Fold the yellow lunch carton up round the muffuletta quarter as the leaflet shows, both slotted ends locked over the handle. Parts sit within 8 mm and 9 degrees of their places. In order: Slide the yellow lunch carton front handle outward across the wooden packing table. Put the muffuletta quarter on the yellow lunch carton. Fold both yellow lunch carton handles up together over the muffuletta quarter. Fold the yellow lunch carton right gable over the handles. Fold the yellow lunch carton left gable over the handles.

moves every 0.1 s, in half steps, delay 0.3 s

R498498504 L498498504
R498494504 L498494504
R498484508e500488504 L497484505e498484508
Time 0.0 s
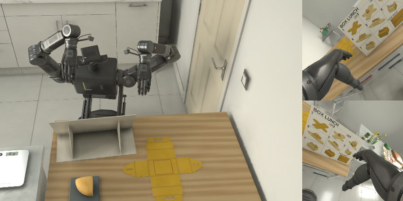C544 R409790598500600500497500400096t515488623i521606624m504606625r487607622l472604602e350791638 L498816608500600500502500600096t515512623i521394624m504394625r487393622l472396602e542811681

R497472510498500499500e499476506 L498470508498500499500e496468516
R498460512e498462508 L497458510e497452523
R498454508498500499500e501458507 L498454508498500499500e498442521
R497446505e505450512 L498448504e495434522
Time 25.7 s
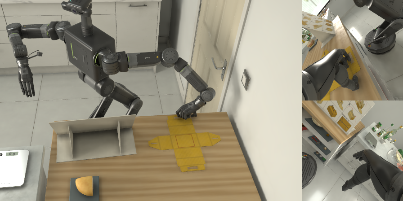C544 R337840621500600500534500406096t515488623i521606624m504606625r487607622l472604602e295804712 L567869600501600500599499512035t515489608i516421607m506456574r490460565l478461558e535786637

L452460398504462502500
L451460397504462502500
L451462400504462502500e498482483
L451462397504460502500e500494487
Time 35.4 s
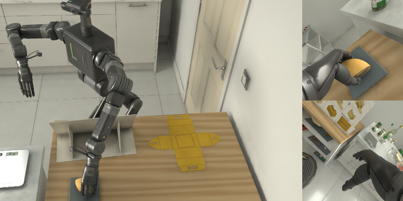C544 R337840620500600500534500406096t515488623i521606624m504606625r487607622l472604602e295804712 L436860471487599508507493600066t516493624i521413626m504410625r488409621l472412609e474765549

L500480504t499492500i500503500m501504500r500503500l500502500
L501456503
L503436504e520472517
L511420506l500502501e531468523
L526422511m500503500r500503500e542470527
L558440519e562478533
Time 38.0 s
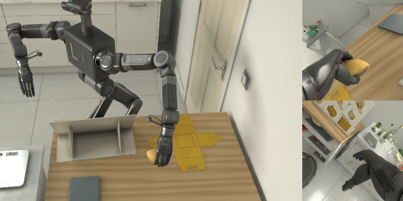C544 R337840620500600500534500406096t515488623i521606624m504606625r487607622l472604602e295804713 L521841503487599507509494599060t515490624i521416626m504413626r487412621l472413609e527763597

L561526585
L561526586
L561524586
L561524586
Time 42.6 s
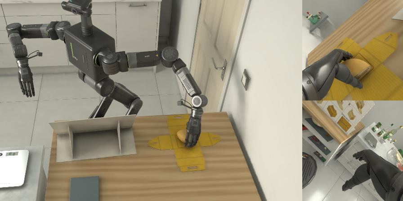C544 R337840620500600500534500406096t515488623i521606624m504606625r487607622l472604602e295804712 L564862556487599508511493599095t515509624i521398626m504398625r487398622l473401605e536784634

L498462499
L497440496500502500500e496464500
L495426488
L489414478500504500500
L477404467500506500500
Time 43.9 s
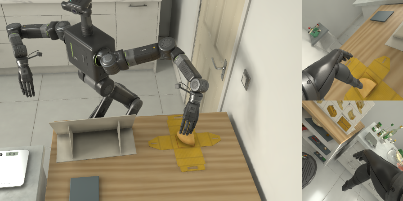C544 R337840620500600500534500406096t515488623i521606624m504606625r487607622l472604602e295804712 L553820543489599510524493597095t515508624i521398626m504398625r487398622l473401605e532766629

L429402485500512500500e500500482
L419412500500512500500e503512490
L407424517500512500500e508526498
L403438533500510500500e511538506
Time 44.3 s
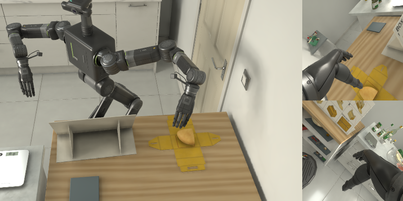C544 R337840620500600500534500406096t515488623i521606624m504606625r487607622l472604602e295803712 L544800536490599511533493594095t515508624i521398626m504398625r487398622l473401605e533766624

L399452546499508502500e513550509
L398466555501506503500e512554511
L397476561502504501500e511554506
L400480565502504501500e507542508
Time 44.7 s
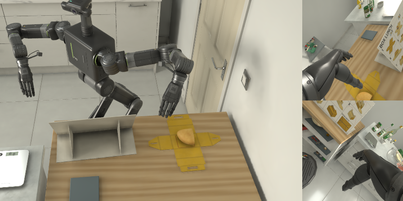C544 R337840621500600500534500406096t515488623i521606624m504606625r487607622l472604602e295804712 L526786540491599512539493592095t515508624i521398626m504398625r487398622l473401605e534770623

L396482567500504500500e504528514
L396484567502506501500e504526502
L410486559e502516496
L438490540
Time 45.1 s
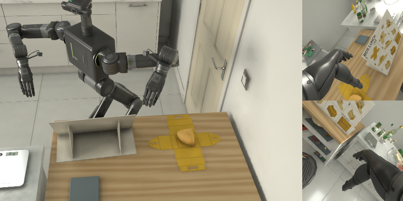C544 R337840620500600500534500406096t515488623i521606624m504606625r487607622l472604602e295804712 L507781553491599512542493590095t515508624i521398626m504398625r487398622l473401605e536780625

L465494520
L485498508
hold
hold
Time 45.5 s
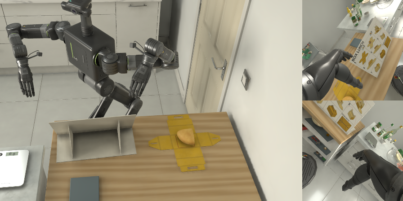C544 R337840621500600500534500406096t515488623i521606624m504606625r487607622l472604602e295804712 L492779563492599512544493590095t515508624i521398626m504398625r487398622l473401605e536783626

hold
hold
hold
L494498499
L494500499
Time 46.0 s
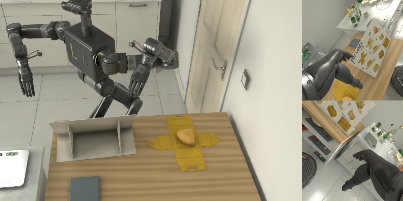C544 R337840621500600500534500406096t515488623i521606624m504606625r487607622l472604602e295804712 L491779564491599513544493589095t515508624i521398626m504398625r487398622l473401605e536783626

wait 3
L496498498
L494500494499502502500
L491504486499506502500
L485510476501508503500e502516467
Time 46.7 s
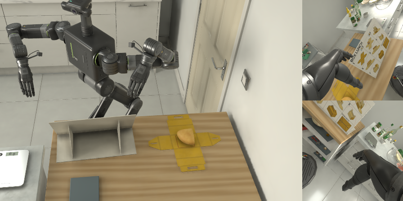C544 R337840621500600500534500406096t515488623i521606624m504606625r487607622l472604602e295804712 L491779564491599513544492589095t515508624i521398626m504398625r487398622l473401605e536783626

L478514468501510503500e500520453
L468518458503514504500e499524438
L460520452503518504500e495522429
L449522446503520504500e489524417
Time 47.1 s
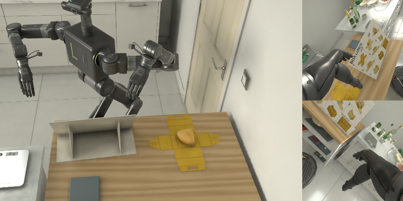C544 R337840621500600500534500406096t515488623i521606624m504606625r487607622l472604602e295804712 L489781561490599513548493588095t515508624i521398626m504398625r487398622l473401605e536784623

L436524441501522503500e484530410
L424522439499526502500e474524400
L412518440497528501500e465520395
L399514442496528498500e454516390
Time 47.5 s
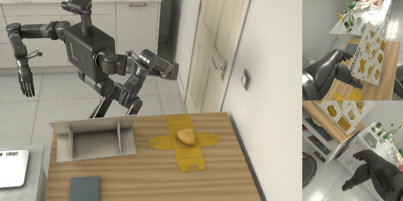C544 R337840620500600500534500406096t515488623i521606624m504606625r487607622l472604602e295804712 L481785551489598516558493581095t515508624i521398626m504398625r487398622l473401605e535788609

L387506440499520502500e444504389
L375500441503510504500e436496391
L369492444504504505500e429484399
L362484454e419474405
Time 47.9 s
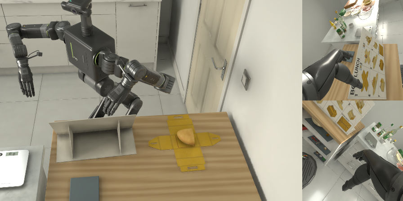C544 R337839620500600500534500406096t515488623i521606624m504606625r487607622l472604602e295803712 L463789539492598517573494568095t515508624i521398626m504398625r487398622l473401605e528792588

L360480464498502499500e413466413
Re499498502 L362476474495500497500e411456425
L369472483491500495500e414448441
L379466490489498494500e416442453
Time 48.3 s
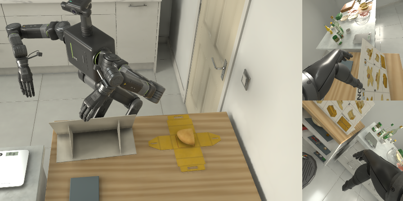C544 R337840620500600500534500406096t515488623i521606624m504606625r487607622l472604602e295803712 L437788528490598520575494566095t515508624i521398626m504398625r487398622l473401605e514790567

L388468497488496493500e419440464
L400468501488494493500e425442474
L411468505485496494500e436446484
L424472507485496494500e442452490
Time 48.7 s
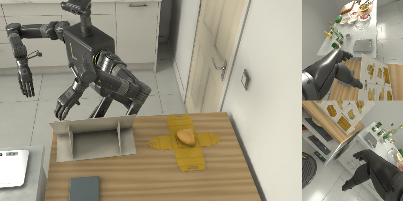C544 R337840620500600500534500406096t515488623i521606624m504606625r487607622l472604602e295803712 L415783525494599516575494566095t515508624i521398626m504398625r487398622l473401605e496780554

L438474506487496495500e452454497
L452478506488496496500e462464500
L468484505492496498500e472474501
L479488505494498499500e484486501
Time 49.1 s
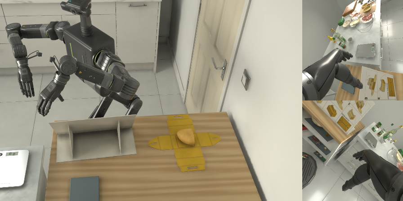C544 R337840620500600500534500406096t515488623i521606624m504606625r487607622l472604602e295803712 L395777524499600506572497569095t515508624i521398626m504398625r487398622l473401605e482769550

Le495492502
hold
L501498503
hold
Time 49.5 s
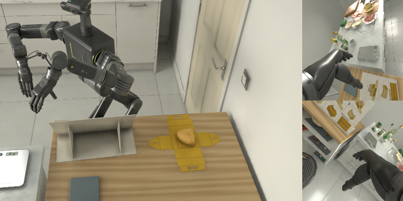C544 R337840620500600500534500406096t515488623i521606624m504606625r487607622l472604602e295803712 L389774525500600501571499570095t515508624i521398626m504398625r487398622l473401605e475763550

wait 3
L503498504
L504498505
L504498505
hold
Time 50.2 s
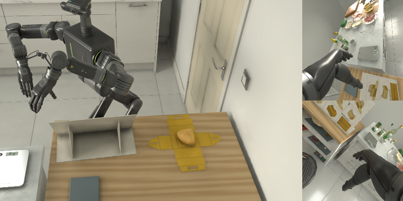C544 R337840620500600500534500406096t515488623i521606624m504606625r487607622l472604602e295803712 L389774525500600500571500570095t515508624i521398626m504398625r487398622l473401605e475762550

hold
L501498503
hold
B498502507
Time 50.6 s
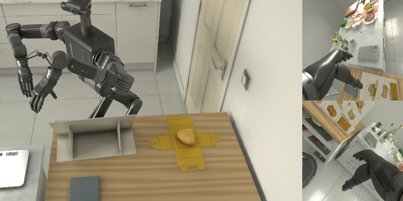C544 R337840620500600500534500406096t515488623i521606624m504606625r487607622l472604602e295803712 L389774525500600500571500570095t515508624i521398626m504398625r487398622l473401605e476762550

B493507520
B487513537
B481518552
B477522563
B474525570
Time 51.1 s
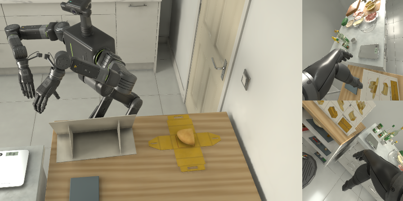C544 R340840617501600500538500407096t515488623i521606624m504606625r487607622l472604602e295803709 L395774524501600500568499573095t515508624i521398626m504398625r487398622l473401605e480762552

B473525572
B473524570
B476521563
B481518553
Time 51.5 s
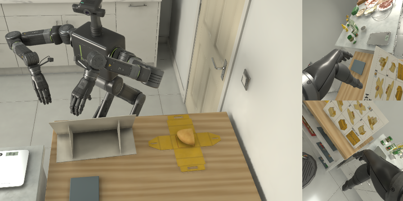C544 R361840606500600500552500414096t515488623i521606624m504606625r487607622l472604602e302803689 L431774523500600500556500583095t515508624i521398626m504398625r487398622l473401605e511763565

B487513539
B492507522
B497504511
B499507514
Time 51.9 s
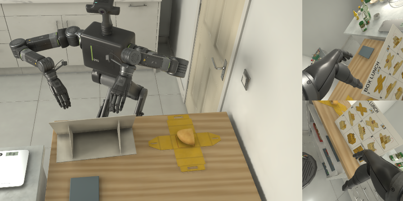C544 R390839598500600500568500427096t515488623i521606624m504606625r487607622l472604602e314803668 L475774530500600500538500592095t515508624i521398626m504398625r487398622l473401605e542762585

B497514528
B494522545
B492528558
B490533568
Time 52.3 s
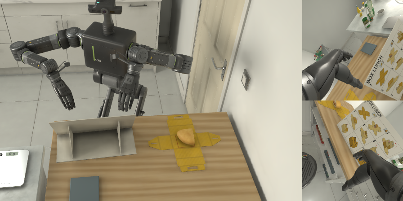C544 R395840595500600500571500430096t515488623i521606624m504606625r487607622l472604602e318803662 L482774532501600500534500594095t515508624i521398626m504398625r487398622l473401605e550762591

B489535572
B490535572
B491532567
B492528558
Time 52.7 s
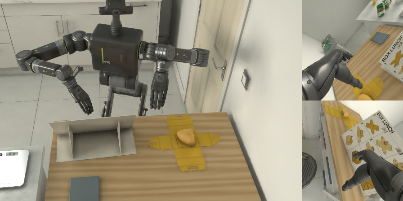C544 R423840587500600500583500443096t515488623i521606624m504606625r487607622l472604602e332803640 L521774540500600500517500599095t515508624i521398626m504398625r487398622l473401605e573763608

B493522546
B496514531
B498506514
hold
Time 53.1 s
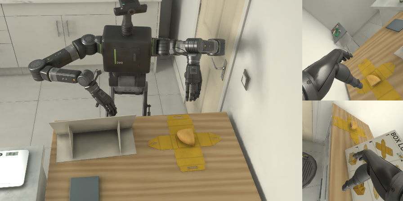C544 R453840583500600500592501460096t515488623i521606624m504606625r487607622l472604602e355803618 L558774555500600500498500600095t515508624i521398626m504398625r487398622l473401605e597762632

hold
hold
hold
hold
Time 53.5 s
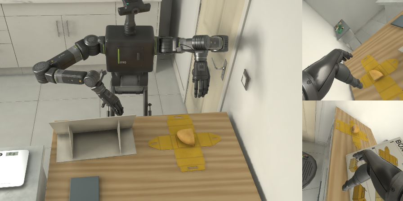C544 R458840583500600500593500463096t515488623i521606624m504606625r487607622l472604602e362803613 L564774559500600500495500600095t515508624i521398626m504398625r487398622l473401605e603762640

hold
hold
hold
hold
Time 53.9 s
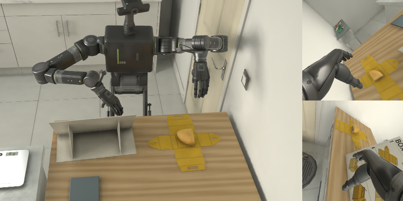C544 R459840583500600500593500463096t515488623i521606624m504606625r487607622l472604602e362803613 L564774559500600500494500600095t515508624i521398626m504398625r487398622l473401605e603762640

Lm500505500r500501500
Lt500501499i498498499m500527495r500517500l500504502
Lt500503499i496497498m500550475r501545488l502530503
Lt500504499i495496498m501547458r502555463l506556485
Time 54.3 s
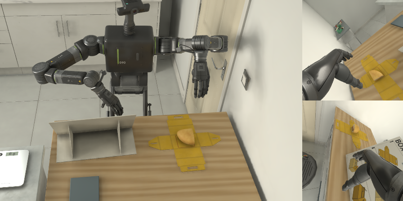C544 R458840583500600500593500463096t515488623i521606624m504606625r487607622l472604602e362803613 L564774559500600500494500600095t515508624i521398626m504398625r487398622l473401605e603762640

Lm504527458r502539449l506552458
Lr502516464l503525455
Ll501504474
Lm500501497r501500497
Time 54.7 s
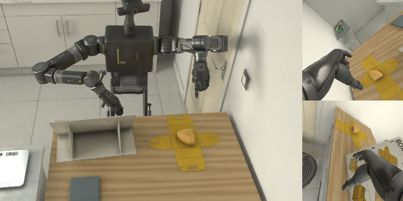C544 R459840583500600500593500463096t515488623i521606624m504606625r487607622l472604602e362803613 L564774559500600500494500600074t515511623i517396624m505448600r488445607l476436607e603762640

Lr500500498l501500498
Lr500500498l500500498
Ri499500500m500496500 Lr500500498l500500498
Ri498500500m500476497r500484501l500495502 Lr500500498
Ri496500500m501450480r500456492l502471507 Lr500500498l500500499
Ri495500500m502446456r502439465l506443491 Lr500500498
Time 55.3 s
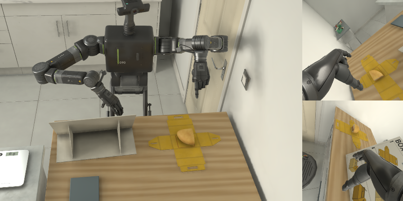C544 R459840583500600500593500463096t515488623i521606624m504606625r487607622l472604602e362803613 L564774559500600500494500600072t515512623i515394623m506457574r490460570l479462562e603762640

Rm502467457r503454448l507443463 Ll500499499
Rm501489475l504469455
Rl500493469
Rm500499495l500500490
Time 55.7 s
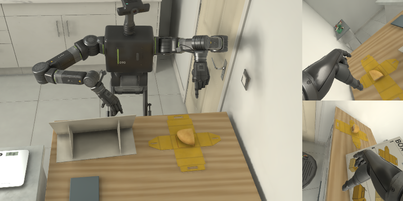C544 R459840583500600500593500463077t515488623i517606624m505555603r488559610l474570608e362803613 L564774559500600500494500600072t515512623i515394623m506457574r490460567l479462560e603762640

Rr500501496l501501495
Rr500501496l501501497
Rr500500498
Rt500501500i500499500r500500499 Lt500499500i500505501
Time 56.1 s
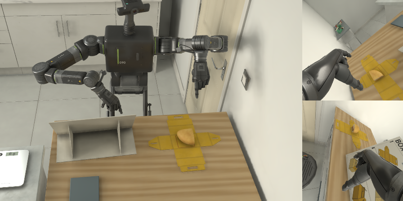C544 R458840583500600500593500463071t515488623i515604624m506544577r490539570l478538562e362803613 L564774559500600500494500600072t515512623i515394623m506457574r490460566l479461560e603762640

R524506506500496500500t500506501i500493501 L503524486t500494501i500513502
R560516511500490500500t500511501i500489500 L505562464500498500500t500489501i500517497
R588524517500484500500t500514500i500492499 L510592447t500486500i500515492
R595524517500484500500t500513495i500495497 L513598441500496500500t500487495i500513485
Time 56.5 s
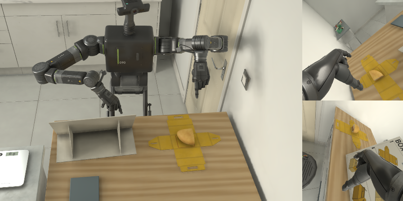C544 R458840583500600500593500463070t515488623i515603625m506543574r490540567l479539559e362803613 L564774559500600500494500600071t515512623i515395624m506457574r490460566l479461560e603762640

R595524517500484500500t500512489i500493490 L515596442t500488489i501511487e500528482
R593524517500484500500t500512484i500489483 L508594446497496501500t500488484i501510492
R592524519498484499500t500505491i501490485 L508592447t500490487i501510497
R591524521498484499500t500505493i500497493 L508594447498498499500t501488493i501510499
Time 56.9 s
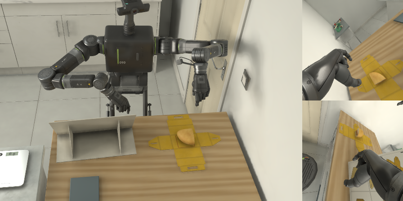C544 R473844585500600500596501472048t515504623i515590625m506543574r490540566l479539559e373807603 L566789550500600501493499600044t516496623i516418616m506457574r490460566l479461560e603768637

R592524519499484497500t500501499i500501501e588514467 L509594444498498499500t501490498i501505500
R590522518501484498500t500504498i500498501m500500499r500500498l500500499 L509594444498496499500t502489499i501505500
R590522518498484499500t500501499i500498499m500500501r499500500l500499500 L508594446e482528466
R590522518498482499500t500502500i500498499m500500499r500500499l500499500 L508594446498496499500t500501500i500501500e478528461
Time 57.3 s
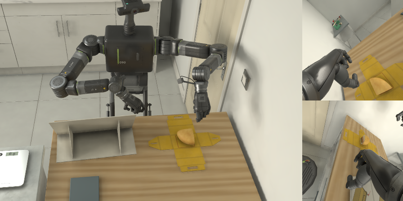C544 R492849589499600500598501482031t516515609i516577608m506543574r490540566l479539559e391812594 L568809539500600500491500600022t516481607i517431608m506457574r490460566l479461560e602774632

R590526518498484499500t500499499i500501498m500500501r500500501l500500501 L508592446t499503499i500505498m500500498r500500498l500500499e477530458
R590524518499484497500t500500499i500501499 L508592446497496501500t500501500i500501500m500499500r500499500l501500500
R590524518501484498500 L508592446t500497500m500500501l501500500
R590524518501484498500 L507592445496496500500t501496501m500500501r500500501
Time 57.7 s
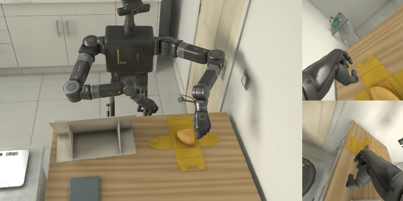C544 R510854592499600500600501494028t516517607i516576609m506543574r490540566l479539559e409814589 L571828527500600500489500599011t518472606i518435608m506457574r490460566l479461560e599780625

R590524518498484499500 L508592443t500498499i500502499r500500499
R589524520498484499500 L508592446498496499500t500501500i499500500r500501500
R571518515498488499500 L507572456t500499500
R548512512499492497500 L503548470i500499500
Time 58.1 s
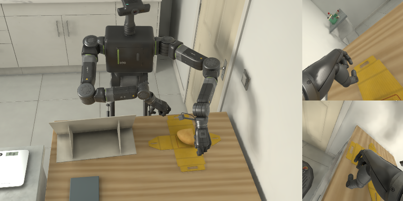C544 R527859595499600501600501504028t516517607i516577608m506543575r490540566l479539560e427817589 L573845517500600500487500599010t517472606i518437608m506457574r490459566l479461559e592788616

R522504505499496497500 L501520485
Lr500499500
hold
hold
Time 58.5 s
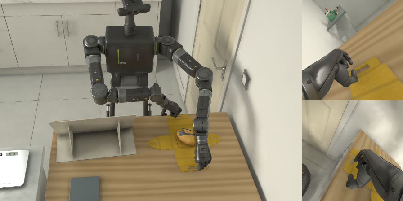C544 R543864597499600500599501514028t516517606i516577608m506543575r490540566l479539560e442819592 L575862507500600499485501599009t518471606i518437608m506457574r490460566l479461559e582798608

hold
hold
hold
R496498503 L496496503
L496494503
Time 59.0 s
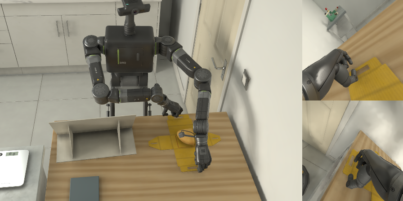C544 R545864598500600500599500515028t516517606i516577608m506543575r490540566l479539560e443819592 L575864506500600499485501599008t518470607i518436607m506457574r490460566l479461559e581799607

hold
R496496503
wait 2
R497508501 L496508503
R497518501 L495518502498500499500e493504496
R496526503 L494524503
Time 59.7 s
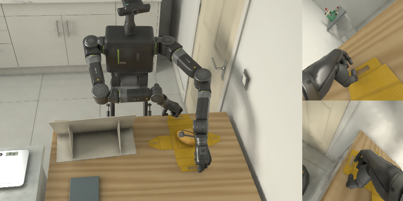C544 R545864598500600500599500515028t516517606i516577608m506543575r490540566l479539560e443819592 L575864506500600499485501599008t518470607i518436607m506457574r490460566l479461559e581799607

R496522503 L495520502
R496520503 L496520503
R497514501 L496514503
R497510501 L498510504
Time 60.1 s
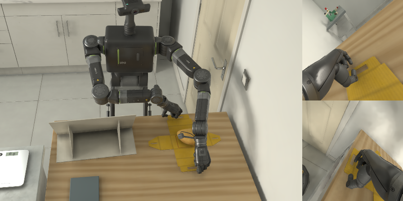C544 R545867598500600500599500515028t516517606i516577608m506543575r490540566l479539560e443821593 L574867506500600498485502599008t518470607i518436607m506457574r490460566l479461559e581799607

R497506501 L498506504
hold
R498502504499500502500
L497500501
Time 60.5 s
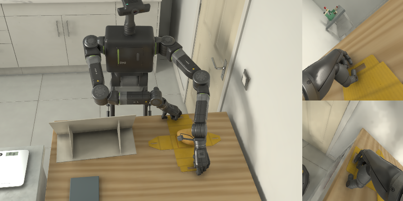C544 R544871598500600500599500515028t516517606i516577608m506543575r490540566l479539560e443823593 L574871506500600498485502599008t518470606i518436607m506457574r490460566l479461559e580801606

Rt500499500
Ri500500501
Rt501505500i501495501 Lt500496500i500504500
hold
